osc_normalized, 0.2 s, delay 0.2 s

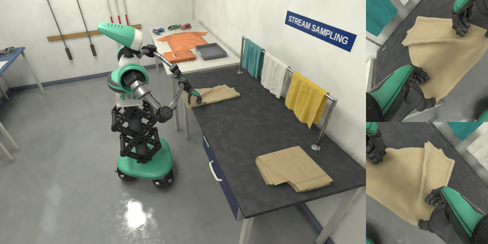R 465 -89 823, -14 -2 -99, 98 14 -14, 50, tips 15 14 124, 21 79 125, 4 79 125, -12 80 121, -27 82 110. L 445 118 824, -14 3 -99, -97 20 14, 50, tips 15 -14 124, 21 -79 125, 4 -79 125, -12 -80 121, -27 -82 109. Base. Camera 87 -1561 1830, 15 77 -62, 97 -24 -7

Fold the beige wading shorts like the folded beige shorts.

[-0.041, -0.005, 0.078, 0.018, -0.138, 0.000, -0.04, 0.000, 0.000, 0.000, 0.000, 0.000, 0.000, 0.000, 0.000, 0.000, 0.000, 0.000, 0.000, 0.000, 0.000, 0.000, -0.009, 0.002, 0.079, -0.018, -0.147, -0.001, -0.04, 0.000, 0.000, 0.000, 0.000, 0.000, 0.000, 0.000, 0.000, 0.000, 0.000, 0.000, 0.000, 0.000, 0.000, 0.000, 0.000, 0.000, 0.000]
